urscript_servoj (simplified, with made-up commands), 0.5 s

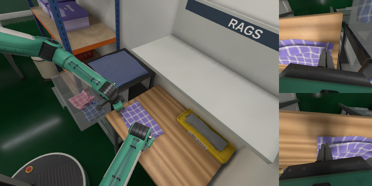R joints 40 20 -55 73 38 -66 12, 681 -106 838, 30 17 -94, -49 87 0, 2. L joints 49 26 -78 83 36 -68 62, 640 116 839, 35 0 -94, 1 100 0, 2. Torso joints 800. Base. Camera 464 -350 1575, 34 56 -76, 90 -42 9
right: servoj([0.6948, 0.3412, -0.9632, 1.2761, 0.6670, -1.1581, 0.2066])
right: rq_move(251)
left: servoj([0.8599, 0.4553, -1.3699, 1.4449, 0.6351, -1.1789, 1.0786])
left: rq_move(249)
set_torso([0.800])
set_base([0.000, 0.000, 0.0000])

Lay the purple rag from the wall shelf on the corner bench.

right: servoj([0.6693, 0.3460, -0.9703, 1.2803, 0.6504, -1.1530, 0.2214])
right: rq_move(248)
left: servoj([0.8343, 0.4480, -1.3754, 1.4337, 0.6141, -1.1644, 1.0914])
left: rq_move(248)
set_base([0.000, 0.000, 0.0001])
